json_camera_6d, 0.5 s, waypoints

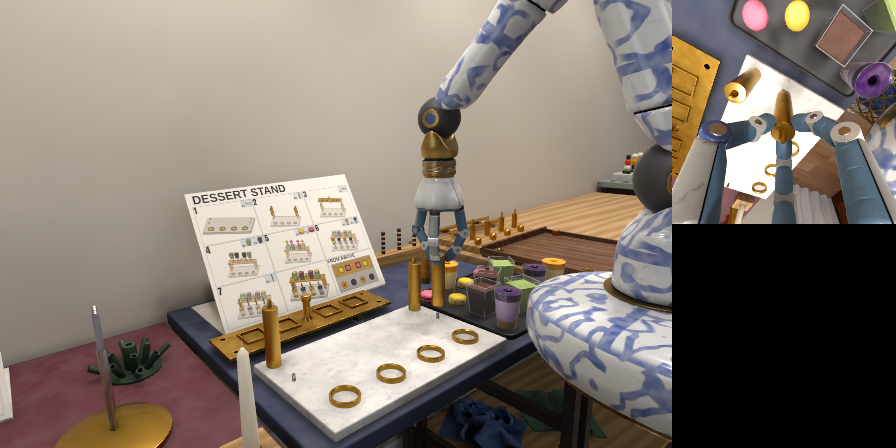R 193 59 856, 4 98 22, 60 15 -78, 18, tips 0 -18 145, 14 8 145, -14 8 146. Base. Camera 399, -4 -97 -22
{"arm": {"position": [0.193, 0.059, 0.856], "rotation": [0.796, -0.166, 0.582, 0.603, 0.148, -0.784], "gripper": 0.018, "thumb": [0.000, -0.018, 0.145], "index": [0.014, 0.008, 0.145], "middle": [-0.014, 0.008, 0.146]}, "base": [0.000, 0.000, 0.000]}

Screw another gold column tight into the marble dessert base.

{"arm": {"position": [0.192, 0.076, 0.862], "rotation": [0.797, -0.165, 0.581, 0.602, 0.149, -0.784], "gripper": 0.003, "thumb": [0.000, 0.006, 0.131], "index": [-0.015, -0.009, 0.124], "middle": [0.015, -0.009, 0.124]}, "base": [0.000, 0.000, 0.000]}
